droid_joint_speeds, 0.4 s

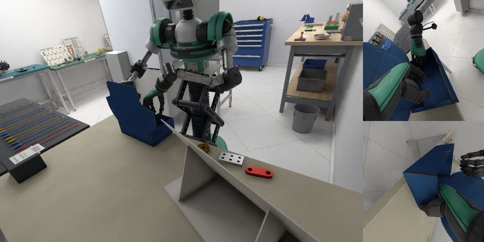R joints 29 37 -40 100 44 -47 -66, 558 -127 833, 68 -17 -71, 8 98 -16, 5, tips 18 49 122, 21 71 125, 4 68 126, -13 67 121, -28 68 109. L joints 45 24 -32 90 68 -87 -50, 513 76 925, 7 1 -100, -9 100 0, 24, tips 15 -28 125, 21 -66 125, 4 -66 125, -13 -66 121, -28 -69 109. Torso joints 282. Base. Camera 1091 648 1333, -69 -52 -51, -54 83 -11

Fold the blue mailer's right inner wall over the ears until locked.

[0.39, -0.23, -0.04, -0.68, 0.49, 0.04, -0.63, 1.00, 0.000, 0.000, 0.000, 0.000, 0.000, 0.000, 0.000, 0.000, 0.000, 0.000, 0.000, 0.000, 0.000, 0.000, 0.000, -0.14, 0.19, 0.19, 0.21, -0.15, 0.08, 0.54, 0.76, 0.000, 0.000, 0.000, 0.000, 0.000, 0.000, 0.000, 0.000, 0.000, 0.000, 0.000, 0.000, 0.000, 0.000, 0.000, 0.000, 0.000, 0.000, 0.000]
